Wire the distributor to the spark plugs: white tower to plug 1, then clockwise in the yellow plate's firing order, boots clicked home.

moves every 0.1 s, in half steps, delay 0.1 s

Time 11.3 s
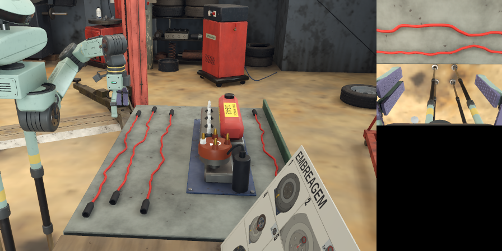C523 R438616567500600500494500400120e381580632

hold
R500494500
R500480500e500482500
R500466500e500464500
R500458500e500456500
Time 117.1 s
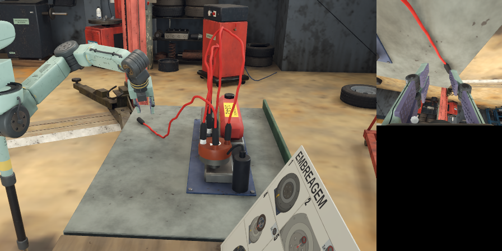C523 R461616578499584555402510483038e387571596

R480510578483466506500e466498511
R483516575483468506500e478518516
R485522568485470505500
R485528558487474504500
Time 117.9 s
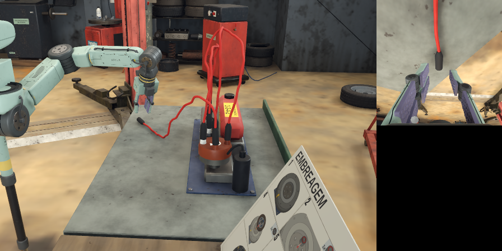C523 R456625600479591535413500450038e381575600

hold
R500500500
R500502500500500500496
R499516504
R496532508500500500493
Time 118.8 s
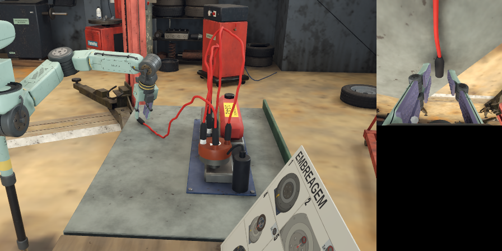C523 R455634602480591535413500450031e379580602

R500516500e502500499
R500510500
R500504500
R500502500
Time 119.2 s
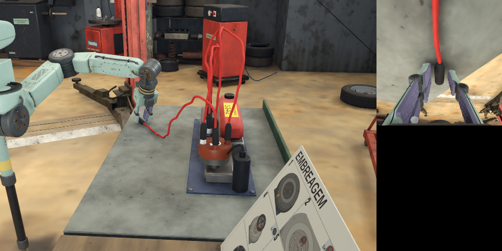C523 R455637602480591535413500450031e379580603

hold
R500500500501500502469
hold
hold
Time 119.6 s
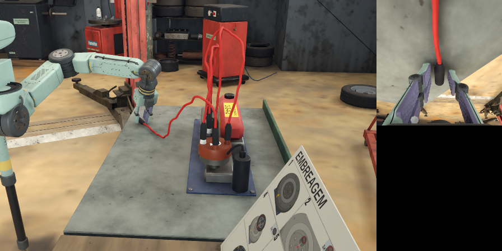C523 R455637602479591536413499450027e380580602

hold
hold
hold
hold
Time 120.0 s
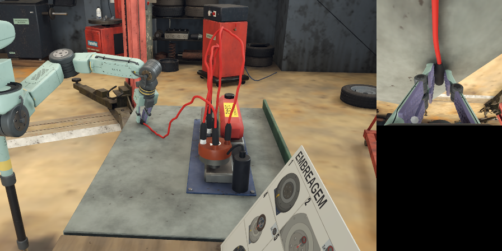C523 R455637602479591536413499450017e380580602

hold
R500496500
R500488500
R502474499499500496500
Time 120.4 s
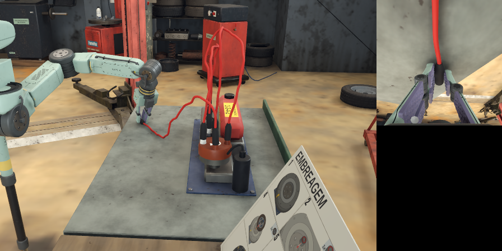C523 R455636602479591536413499450017e380580602

R504460499494500494500
R509452497486498490500
R518444492475498483500
R517456494476498485500e484498503
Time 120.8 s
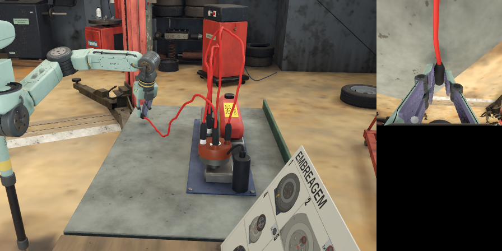C523 R456628601485595529414501450017e377578603

R508478497489498491500
hold
R502500499500500500500
R500500500
